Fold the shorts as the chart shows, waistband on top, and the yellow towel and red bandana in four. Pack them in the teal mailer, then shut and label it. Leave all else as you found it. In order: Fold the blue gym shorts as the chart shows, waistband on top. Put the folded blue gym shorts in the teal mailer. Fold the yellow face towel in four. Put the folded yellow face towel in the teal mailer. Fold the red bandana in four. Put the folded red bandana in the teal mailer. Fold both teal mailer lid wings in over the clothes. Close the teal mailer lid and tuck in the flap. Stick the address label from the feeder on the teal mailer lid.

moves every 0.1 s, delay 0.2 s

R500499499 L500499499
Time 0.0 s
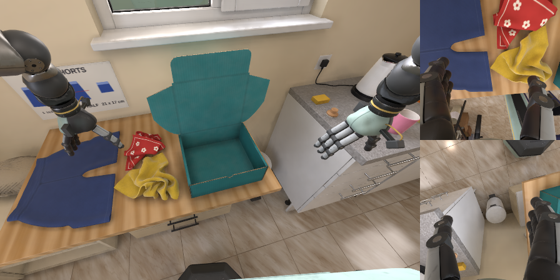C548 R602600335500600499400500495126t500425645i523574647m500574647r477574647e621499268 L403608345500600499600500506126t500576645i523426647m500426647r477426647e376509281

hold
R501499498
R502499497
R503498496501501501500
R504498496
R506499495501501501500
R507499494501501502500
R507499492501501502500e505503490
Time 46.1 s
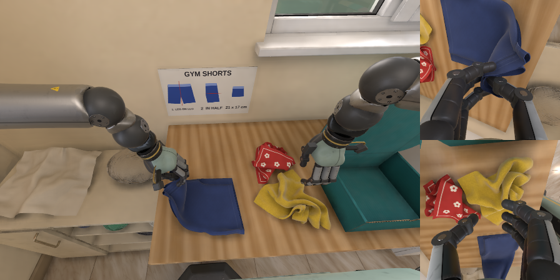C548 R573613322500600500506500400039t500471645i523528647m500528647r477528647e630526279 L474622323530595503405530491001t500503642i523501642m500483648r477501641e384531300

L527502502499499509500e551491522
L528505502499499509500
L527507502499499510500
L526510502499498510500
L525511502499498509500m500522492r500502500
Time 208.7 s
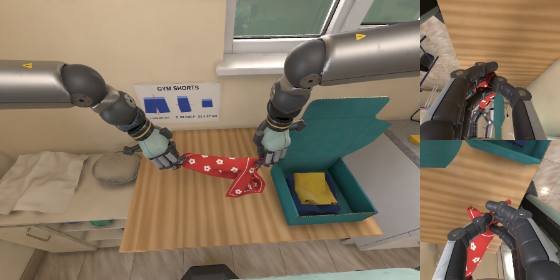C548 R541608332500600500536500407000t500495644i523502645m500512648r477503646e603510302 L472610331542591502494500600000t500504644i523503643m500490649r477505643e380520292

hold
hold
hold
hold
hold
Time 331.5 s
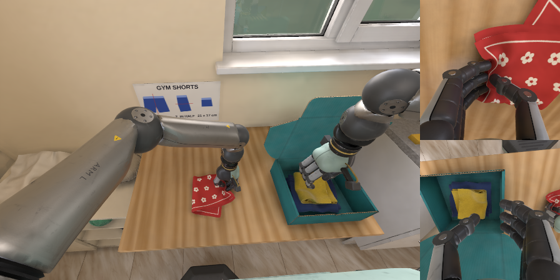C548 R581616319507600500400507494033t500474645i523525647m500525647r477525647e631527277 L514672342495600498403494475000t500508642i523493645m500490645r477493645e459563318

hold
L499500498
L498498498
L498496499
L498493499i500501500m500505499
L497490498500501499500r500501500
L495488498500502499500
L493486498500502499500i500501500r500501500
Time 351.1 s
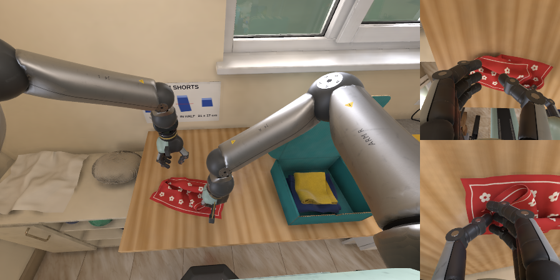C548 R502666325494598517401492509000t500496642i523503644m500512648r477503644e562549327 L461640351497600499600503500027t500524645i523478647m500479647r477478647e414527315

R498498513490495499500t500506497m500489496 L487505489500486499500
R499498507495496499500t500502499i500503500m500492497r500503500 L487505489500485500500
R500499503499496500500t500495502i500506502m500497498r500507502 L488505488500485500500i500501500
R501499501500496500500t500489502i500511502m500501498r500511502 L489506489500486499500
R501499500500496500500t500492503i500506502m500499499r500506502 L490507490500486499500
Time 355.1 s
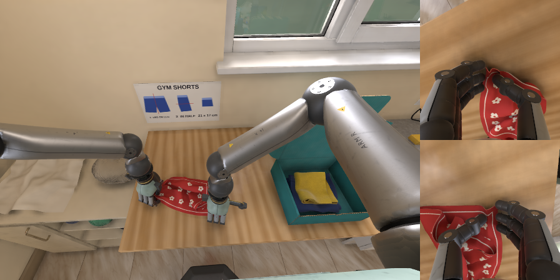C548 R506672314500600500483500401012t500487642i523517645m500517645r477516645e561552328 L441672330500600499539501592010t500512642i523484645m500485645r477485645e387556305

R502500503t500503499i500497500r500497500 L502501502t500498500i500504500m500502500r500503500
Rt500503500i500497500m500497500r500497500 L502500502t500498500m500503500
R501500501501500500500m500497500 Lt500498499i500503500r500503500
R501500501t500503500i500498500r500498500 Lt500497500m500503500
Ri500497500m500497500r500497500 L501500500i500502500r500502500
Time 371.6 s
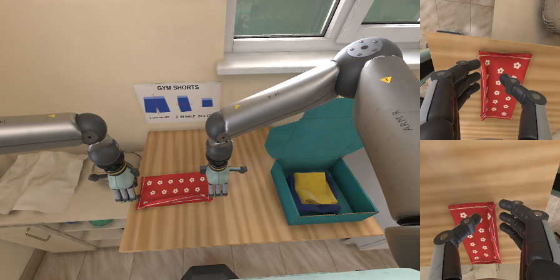C548 R505648329500600500505500400031t500475645i523524647m500524646r477524647e566534326 L427648325500600499492501600031t500525645i523476646m500476647r477476647e372543290

R492503502501499501500 L505502501501500500500
R473509508502499501500 L513508505502498500500
R462513511503499500500 L517513508504497501500
R462514510504498500500 L516515508504497501500
R468515507505498501500 L515515505504498500500e511507512
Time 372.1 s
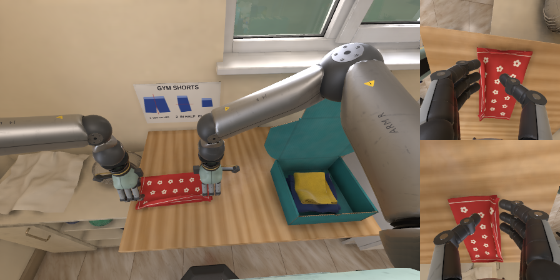C548 R497651332500600502506502400031t500475645i523524647m500524646r477524647e560536327 L430651327500600501490499600031t500525645i523476646m500476647r477476647e373545292

R473515505505499501500 L515515503504498500500e512507512
R480515503505499501500e473511497 L513515501504497501500
R485516501504498501500e478510497 L511515500505497501500
R488517499503499501500e485513498 L509517499504498500500
R492518497e490517499 L507519497
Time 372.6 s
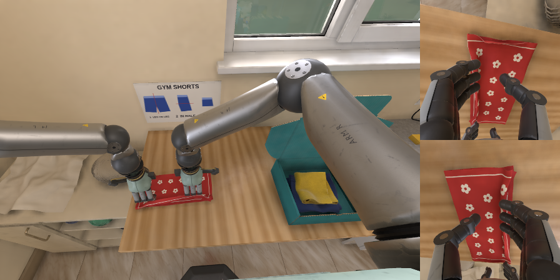C548 R482659336499599510509510401031t500475645i523524647m500524646r477524647e543542326 L438659330498600509486491599031t500525645i523476646m500476647r477476647e380548299

R495516495e493515500 L506516496
R500514493e494511500 L504513494
R502511492e497508499 L502511492
R502507493e497508500 L501507493
R505505494i500501500 L498506494
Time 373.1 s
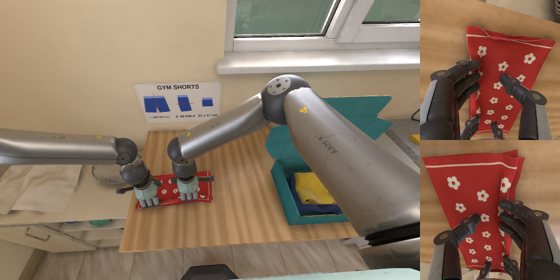C548 R478668334499599512510512401031t500475645i523523647m500524646r477524647e537550325 L440668328498599511484489598031t500525645i523476646m500476646r477476646e383554301

R510502497 L494502495
R517499500 L489499496
R523500499 L485499495
R525499500 L484499495
R525499500 L483499495
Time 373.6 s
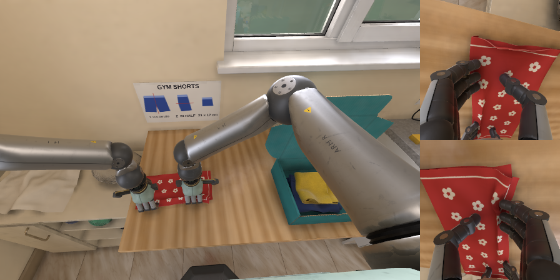C548 R484670332499599512510512401031t500475645i523524647m500524646r477524647e540550326 L437670325499599511484489598031t500525645i523476646m500476646r477476646e381556299

R522499500e523505502 L484499495
R518500499e523508502 L487499496
R514498499 L492497497
R508494498 L496494497
R504489498 L499489498
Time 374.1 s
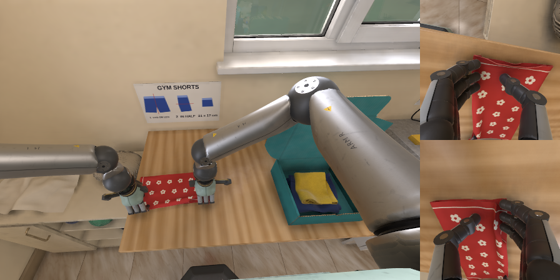C548 R495671332499599512510512401031t500475645i523524647m500524646r477524647e552552328 L428670324499599511484489598031t500525645i523476646m500476646r477476646e374555292

R504485498 L501485500
R505480499 L501479501
R506474499 L501474502
R505478499 L501477502
R503488500 L501488501
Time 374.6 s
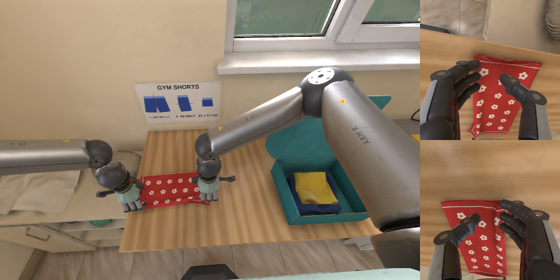C548 R497663332499599512510512401031t500475645i523524647m500524646r477524647e556547328 L427662324499599511484489598031t500525645i523476646m500476646r477476646e372552289

hold
hold
hold
R514483496498504500500 L501497503499485500500t500501500i500499500m500499500r500499500
R528466494496508500500 L500494506499471500500t500502500m500498500e509497511
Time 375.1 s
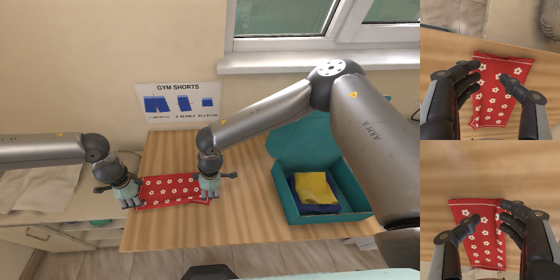C548 R498658332499599512510512401031t500475645i523524647m500524646r477524647e559543327 L427658324499599511484489598031t500525645i523476646m500476646r477476646e371549289

R536461494495509500500 L501494507499466500500
R538465493495509500500e538476490 L501496507499466500500i500499500m500498500r500498500
R539466492494510500500e540475486 L499498507498465500500t500501500i500499500
R540469492494510500500e542481483 L497499507498466499500i500499500
R543472491497510500500e545486480 L497502507499467499500
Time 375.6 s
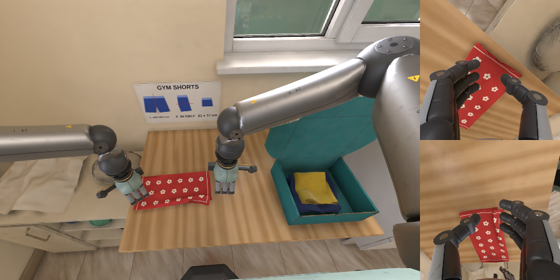C548 R513641329499600504495504400031t500475645i523524647m500524646r477524647e574533324 L426656328494600507436491576035t500527645i523475646m500474647r477475646e374548293

R546473489499511499500e547485476 L497503508500468500500t500501500i500499500
R550475487499511499500 L496506507500468500500
R553476487500511500500 L495509506500468500500
R555478486500512500500 L494512506500469500500
R558480485500512499500e551501453 L494515507500471500500
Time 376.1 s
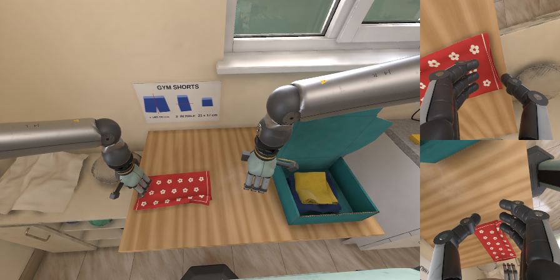C548 R538626323500600500475500403031t500475645i523524647m500524646r477524647e600523311 L424659332493600501403493523036t500528645i523474646m500474647r477474646e376551295

R560482484499511499500e548506448 L496518504500482500500
R557484485499510499500 L498520500
R536490490500506499500 L499518499
R512497496500502499500 L500514499
L499508500501500499500
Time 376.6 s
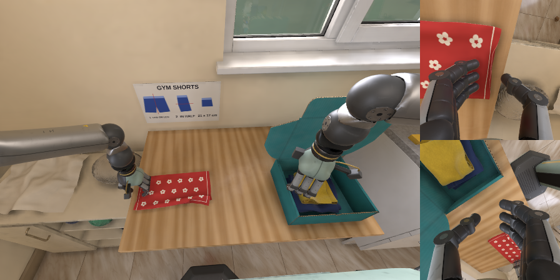C548 R568617316499600500456500410031t500475645i523524647m500524646r477524647e629527283 L422669335493600498401492489037t500528645i523474646m500474647r477474646e378557297

hold
R499499500 L498501499500500500500
Lm500499501
Lr500499501
hold
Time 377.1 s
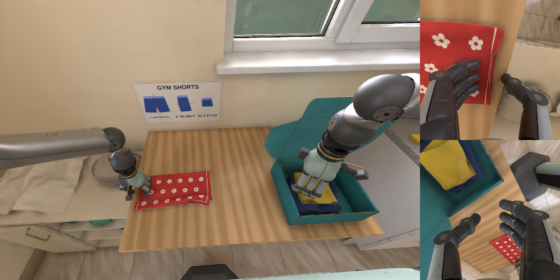C548 R570617315500600500455500411031t500475645i523524647m500524646r477524647e631528280 L422671335494600498401493489036t500528645i523474646m500474646r477474646e379560297

R498499499 Lm500498501
Li500499501
Lr500498501
Lm500498500
hold
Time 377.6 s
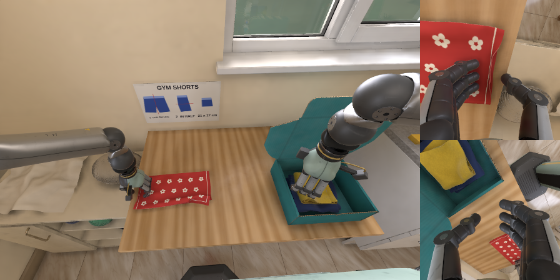C548 R569617315500600500455500411031t500475645i523524647m500524646r477524647e630528281 L422671335494600498401493489036t500528645i523473647m500474647r477474647e378560297

Lm500498500
L499501498i500500499
L497501498
L494501498
L491501498r500499500
L488501497
L487502497i500500501
L486501497m500501500r500501500
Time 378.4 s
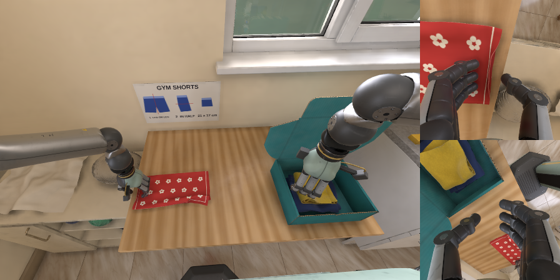C548 R569617315500600500455500411031t500475645i523524647m500524646r477524647e630528281 L419671335494600499401494489038t500528645i523474646m500472647r477472647e377559296

L485501497e497498497
L486501498r500502500e497498497
L488501498m500502500e497498497
L489501497r500502500
L490501497
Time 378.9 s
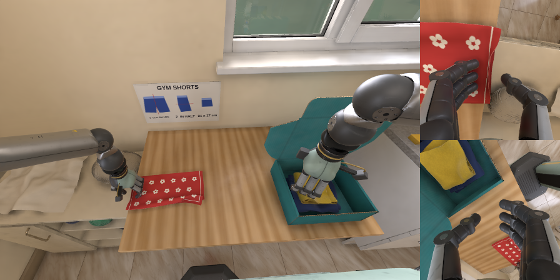C548 R569617315500600500455500411031t500475645i523524647m500524646r477524647e630528281 L413671335494600498401494489038t500528645i523473647m500472647r477472647e374558293

L493501497r500502500
L496501498
hold
Li500500499m500501500
hold
L498502498500500497500
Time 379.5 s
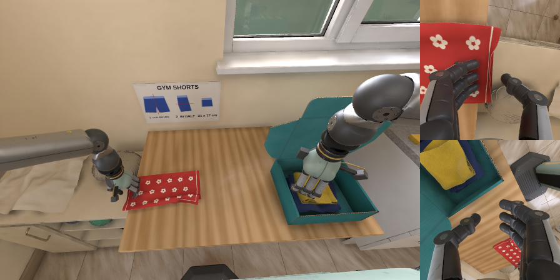C548 R569617315500600500455500411031t500475645i523524647m500524646r477524647e630528281 L410671334494600498401494489037t500528645i523473647m500473647r477474646e372558291

L497503498501500491500m500501500
L496504498502500486500t500501500i500499501r500499501
L496504498502500484500m500499501
L496505498502500484500r500498501
L498505498502500484500m500499500
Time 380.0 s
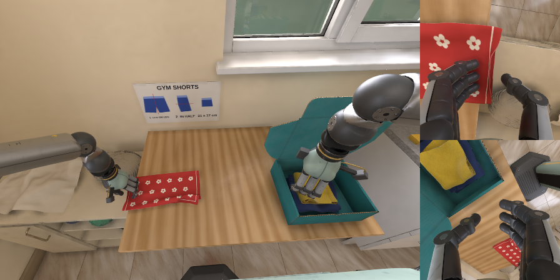C548 R569617315500600500455500411031t500475645i523524647m500524646r477524647e630528280 L410672334509600500401509489037t500528645i523473646m500474646r477474647e368559285

L498505498502500484500
L499505498502500484500r500499500
R500499499 L500504499502500486500t500499500i500501500m500501500r500501500
L502502499501500490500t500496499i500502499m500503499r500503499
L503500499501500494500t500498500i500502500m500501500r500502500
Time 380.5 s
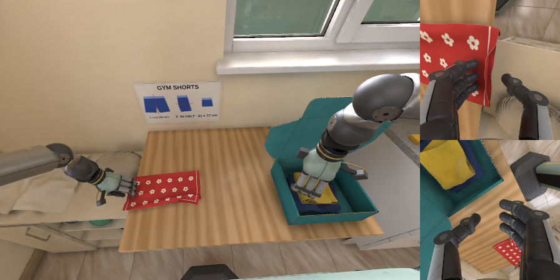C548 R569617315500600500455500411031t500475645i523524647m500524646r477524647e630528281 L409674334538593503408538489038t500529645i523473647m500473647r477473647e362562275

L503499499t500496500i500505500m500504500r500504500
L503498499t500496500m500504500r500504500
L504497499500500501500t500495500i500505500m500505500r500505500
L504497499499500503500t500495500i500505500m500504500r500505500
L503497500499500505500t500495500i500505500m500504500r500504500
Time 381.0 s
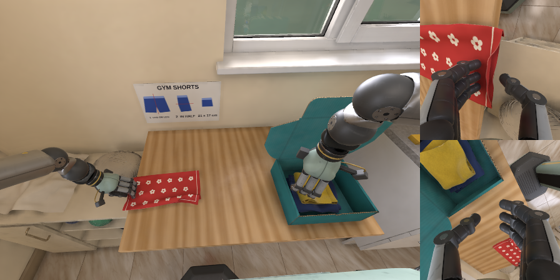C548 R569616315500600500455500411031t500475645i523524647m500524646r477524647e630528281 L411674334545589504411545490030t500525645i523477647m500477646r477478646e361563273

L503497500499500508500t500495500i500505500m500504500r500505500
L505496500499500511500t500495500i500505500m500504500r500505500e506492514
L505495499498500513500t500495500i500505500m500504500r500505500e508492517
L504496499498500514500t500495500i500504500m500504500r500504500
L504497500498501513500t500495500i500505500m500504500r500505500
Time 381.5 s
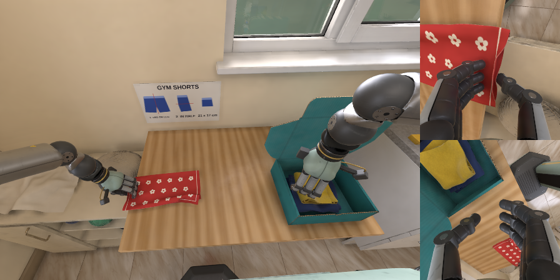C548 R569616315500600500455500411031t500475645i523524647m500524646r477524647e631528281 L413673335531595503406531489017t500518645i523484647m500483646r477484646e363560276

L504497500499501512500m500504500
L504498499499500511500t500495500i500505500m500504500r500505500
L503499499499500509500t500495500i500505500m500504500r500505500
L501499499499500506500i500505500m500505500r500505500
Lt500495500i500506500m500505500r500505500
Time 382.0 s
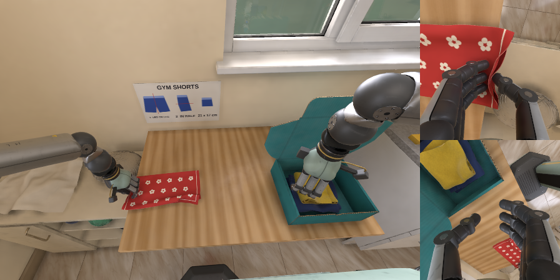C548 R569616315500600500455500411031t500475645i523524647m500524646r477524647e630528280 L414671335509600500401509489006t500512645i523490647m500488646r477490647e368559285

L500500499t500495500i500506500m500506500r500505500
Lt500494500i500506500m500502500r500506500
Lt500498499i500502500m500503499r500503500
Lt500493497i500503499m500506498r500503499
Lt500490495i500504498m500509497r500504498
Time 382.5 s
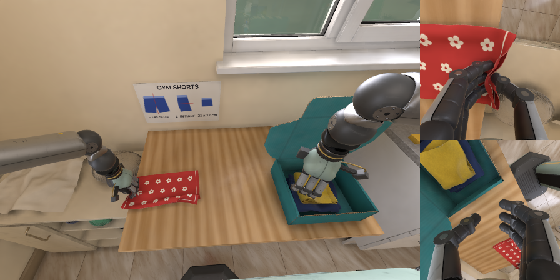C548 R569616315500600500455500411031t500475645i523524647m500524646r477524647e630528281 L414671335505600500401505489003t500510647i523497647m500489648r477496647e370558288

Lt500487494i500505497m500510496r500505497
Lt500488495m500510497
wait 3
L500499498500500501500t500491496i500501500m500510497r500501500
L501496498t500493497m500509497r500500501
L502492499500500501500i500500501
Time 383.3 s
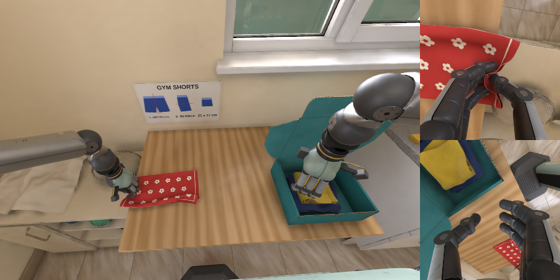C548 R569616315500600500455500411031t500475645i523524647m500524646r477524647e630528281 L414671335505600500401505489000t500506645i523502645m500488648r477501645e370558288

L503488500500500501500t500495498i500499501r500499500
L506485500500500502500m500508497
L510481500499500504500r500499500
L513478501499500505500t500496498i500499500
L516477502499500505500
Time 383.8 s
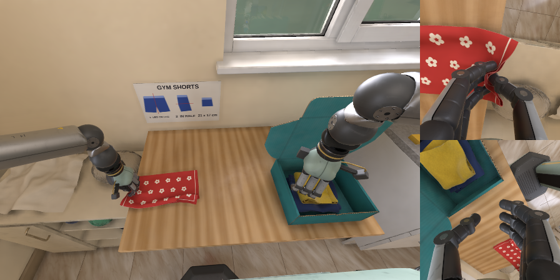C548 R569616315500600500455500411031t500475645i523524647m500524646r477524647e631528280 L416665335502600499401502489000t500506645i523501646m500488648r477500645e370556288

L519475502499500505500e517486520
L524473502499500506500e524479524
L527474502499500507500e530474528
L530477502499500507500e538471530
L532481502499500508500e547471531
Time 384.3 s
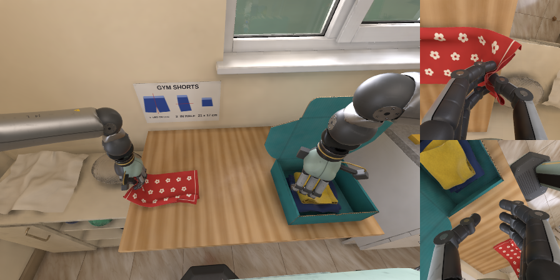C548 R569616315500600500455500411031t500475645i523524647m500524646r477524647e630528280 L426652336491600498401491489000t500506645i523501646m500488648r477500646e378549297

L534484503499500509500e554470530
L534489503499500509500e556477526
L535493503499500509500e561484523
L533499502498500511500e567491520
L532504502498501513500e575499517
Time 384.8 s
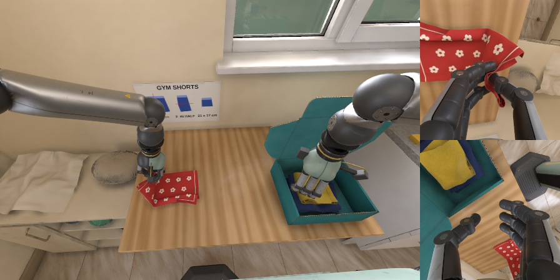C548 R569616315500600500455500411031t500475645i523524647m500524646r477524647e630528280 L444643338475597497404475489000t500506645i523501646m500489648r477500646e403533313

L532510502498500513500e577505511
L529513502499500512500e571512505
L518509500500501508500e545511501
Le515504500
hold
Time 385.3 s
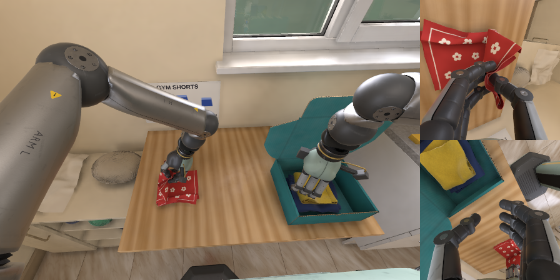C548 R569616315500600500455500411031t500475645i523524647m500524646r477524647e629528280 L460647339454588494412453491000t500507645i523501646m500489648r477500646e442533320

L497500499500500499500
hold
hold
hold
hold
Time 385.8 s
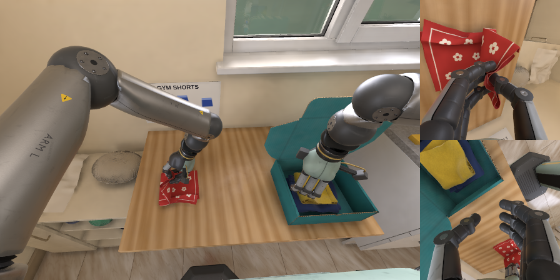C548 R569617315500600500455500411031t500475645i523524647m500524646r477524647e630528280 L461648340453588494412453491000t500507645i523501646m500489648r477499646e446534320

hold
hold
hold
hold
L510507500500499503500
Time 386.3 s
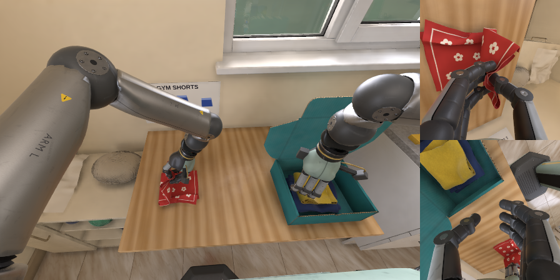C548 R569617315500600500455500411031t500475645i523524647m500524646r477524647e630528280 L461648340453588494412453491000t500507645i523501646m500489648r477499646e446534320

L520515502499499507500
L523519502499500508500
L522519502499500508500
L519519502500500506500
L516518501500500504500e530533487
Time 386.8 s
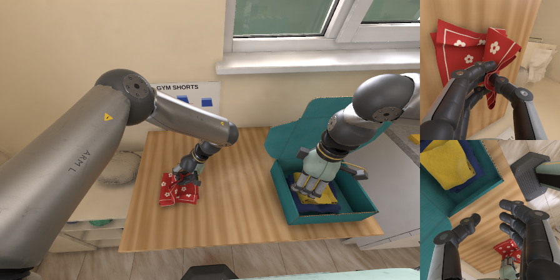C548 R569617315500600500455500411031t500475645i523524647m500524646r477524647e630528280 L469654341445583492417445491000t500507645i523501646m500489648r477499646e459543318

L508511500e516525493
L502504499e504510496
Le502501498
hold
hold
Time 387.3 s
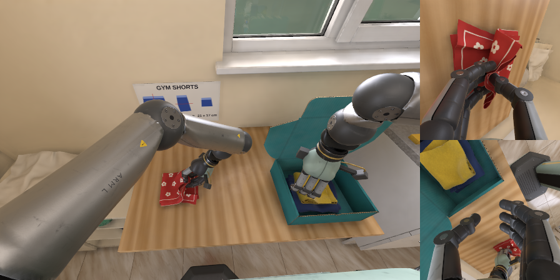C548 R569616315500600500455500411031t500475645i523524647m500524646r477524647e629527280 L475661342441580492420440491000t500507645i523501646m500489648r477499646e472556314

hold
hold
L498500498
L497500498
L497499498
hold
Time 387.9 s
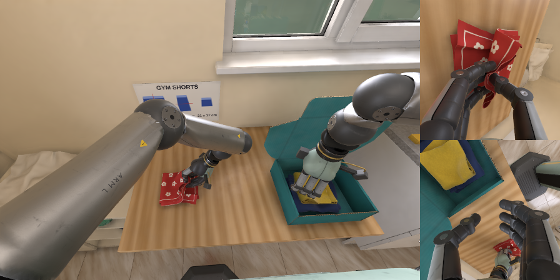C548 R569616315500600500455500411031t500475645i523524647m500524646r477524647e629527280 L475661342441580492420440491000t500507645i523501646m500489648r477499646e472555314

L499499498
hold
L500501499
L503505499501501498500
L505508499501501497500
L505508500501500497500
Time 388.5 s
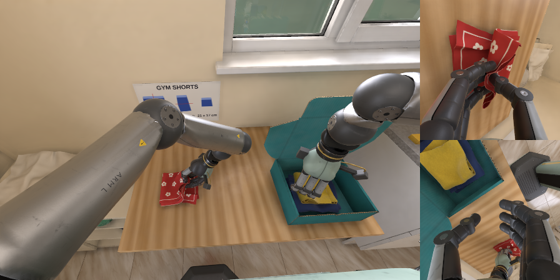C548 R569616315500600500455500411031t500475645i523524647m500524646r477524647e629527280 L474661341441580492420440491000t500507645i523501646m500489648r477499646e472555314

L505508500501500498500
L505508499e504513496
L505508499501500499500e502516497
L503507499501500499500e500512497
L501505498e502509498
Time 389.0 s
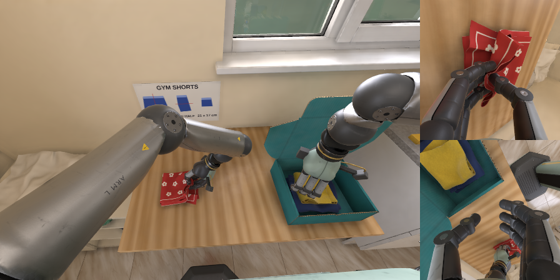C548 R569616315500600500455500411031t500475645i523524647m500524646r477524647e630527280 L478666342444583493418444491000t500507645i523501646m500489648r477499646e472559314

L500502498
hold
hold
hold
hold
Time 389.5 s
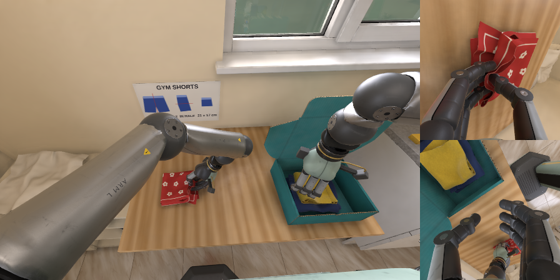C548 R569616315500600500455500411031t500475645i523524647m500524646r477524647e629527280 L479668342445583494417444491000t500507645i523501646m500489648r477499646e472563313

L500499499500500499500t500497499i500499501m500507498r500499501
L502499500500500498500t500498499i500497501m500506498r500497501
L502498500500500497500t500503500i500491501m500503498r500492501
L502498499501500497500t500501499i500494500m500505498r500496500
L502499498501500497500t500504500i500493500m500502498r500494500
L502499498500500496500t500502499i500497500m500504498r500498500
L503498499500500495500t500505500i500495501m500500499r500495501
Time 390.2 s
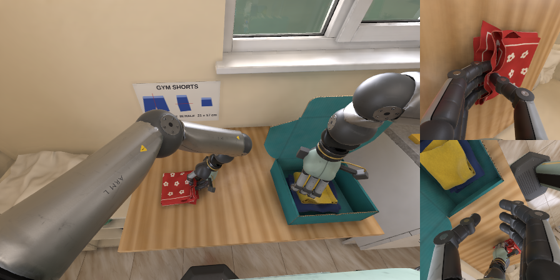C548 R569616315500600500455500411031t500475645i523524647m500524646r477524647e629527280 L481668342448585494415447490001t500509645i523495646m500490648r477494646e470561314

L503498500501500495500i500498500m500500499r500498500
L503498499501500494500t500507500i500495500m500496499r500495500
L504498499501500494500t500502500i500498500m500498500r500498500
L504498499501500494500t500503500i500495500m500494501r500495500
L504498499501500494500t500505500i500493500m500492501r500493500
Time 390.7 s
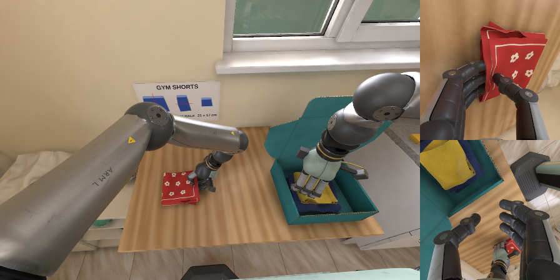C548 R569616315500600500455500411031t500475645i523524647m500524646r477524647e629527280 L483668342456589495411455490006t500514645i523490646m500490646r477490647e465558317

L503498499500500496500t500508500i500490500m500490501r500490500
Lt500509500i500490500m500490500r500490500
hold
hold
L497488499501500496500
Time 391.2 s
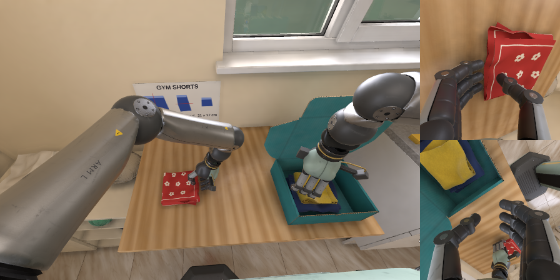C548 R569616315500600500455500411031t500475645i523524647m500524646r477524647e630527280 L485667342463593496408462490024t500521645i523480647m500480647r477480647e460556318

L494478498501500492500
L491478499501500491500
L490484498501500490500
L487491498501500490500
L482496498501500489500
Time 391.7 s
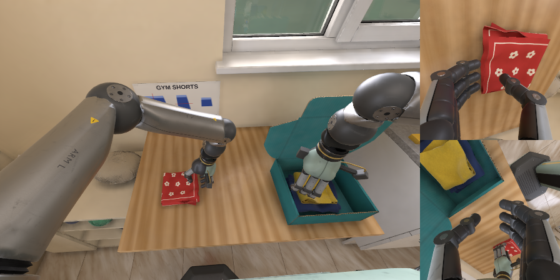C548 R569616315500600500455500411031t500475645i523524647m500524646r477524647e629527280 L483661342471596497405471489032t500525645i523476647m500476647r477476647e448549321

L476500497501500488500
L469501496501500488500e444495493
L462501496501500489500
L457503496502500489500
L452505495502500489500
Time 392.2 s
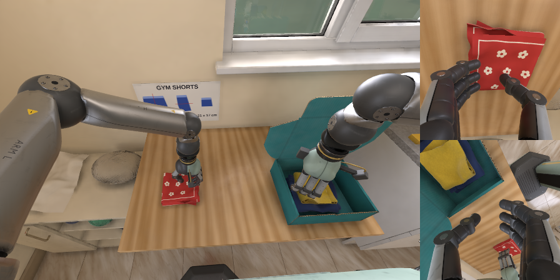C548 R569617315500600500455500411031t500475645i523524647m500524646r477524647e630528280 L473660341492600499401492489032t500525645i523476647m500476647r477476647e421546320

L453505495501500489500
L470504496500500493500
L489501498
hold
hold
